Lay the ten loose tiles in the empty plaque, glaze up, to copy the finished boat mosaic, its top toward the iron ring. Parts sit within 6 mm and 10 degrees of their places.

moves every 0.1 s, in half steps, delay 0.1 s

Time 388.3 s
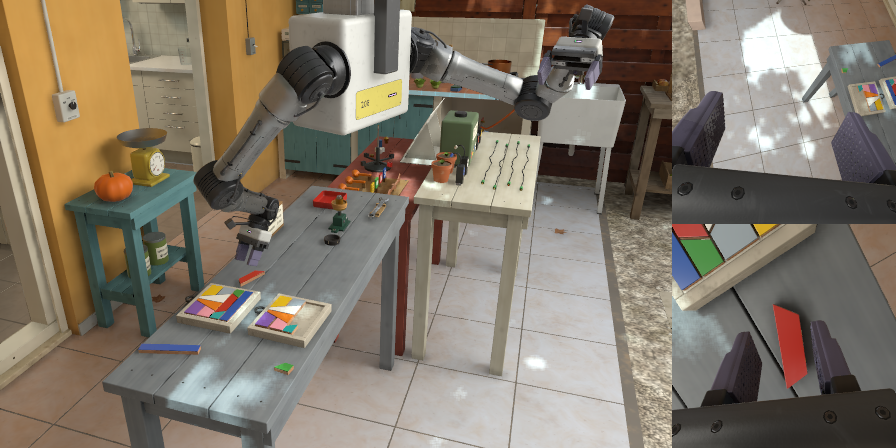C525 R426718656468586461423500563045e422634607 L626565585450557435421501561094e640595674

hold
R498522502
R498544502
R502548500
R502540500502500500460
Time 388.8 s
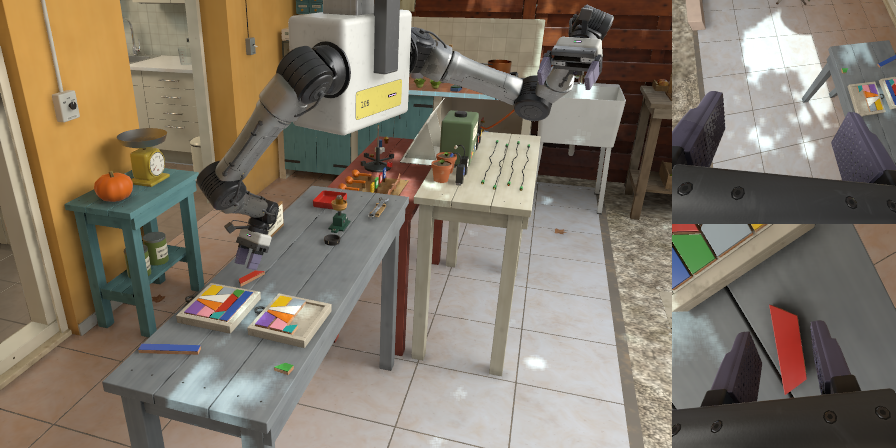C525 R426722656468586461423500564045e425635609 L626565585450557435421501561094e640595674

R500530500502500500460
R500520500500500500460
R500510500
R500502500500502500461
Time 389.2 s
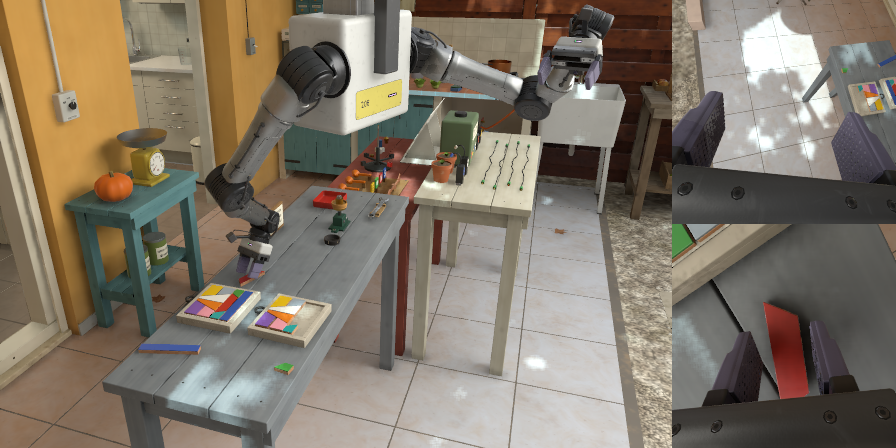C525 R426729656468587461423500564040e428637612 L626565585450557435421501561094e640595674

hold
hold
hold
hold
hold
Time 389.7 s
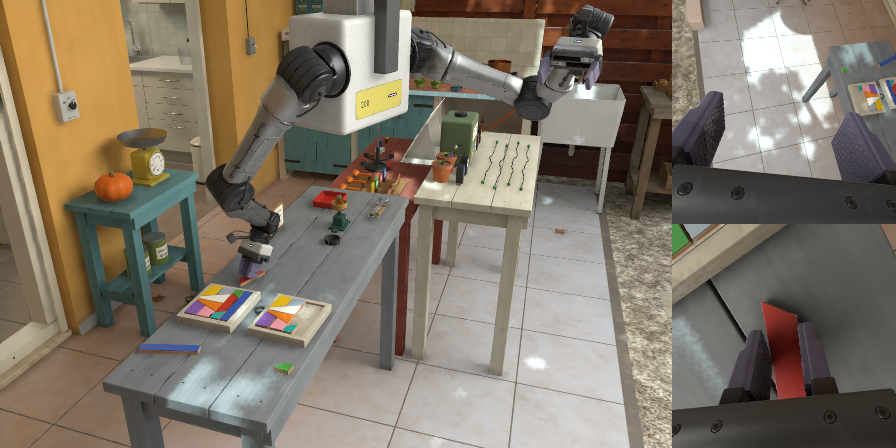C525 R426729656468587462423500564027e428638612 L626565585450557435421501561094e640595674

R500472500
R500446498
R502444490500512500500
R512456480500528500500
